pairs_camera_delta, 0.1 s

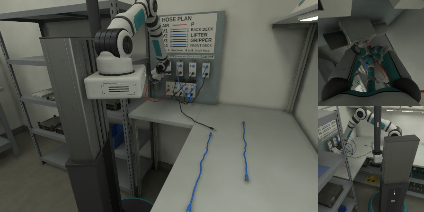R -41 -214 1442, -29 33 90, -62 65 -44, 10, tips 0 -13 146, 13 -4 147, 8 10 147, -8 11 147, -12 -4 147. Base. Camera 530, -2 -93 -37

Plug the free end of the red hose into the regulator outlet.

position x=-1 y=+0 z=+0 rotation rx=+4.5 ry=+4.6 rz=+0.0 grip=-10 thumb thumb_x=+0 thumb_y=+0 thumb_z=+1 index index_x=-1 index_y=+0 index_z=+0 middle middle_x=-12 middle_y=-2 middle_z=-5 ring ring_x=+14 ring_y=-4 ring_z=-7 little little_x=+0 little_y=+0 little_z=+0 | base forward=+0 left=+0 turn_left=+0.0
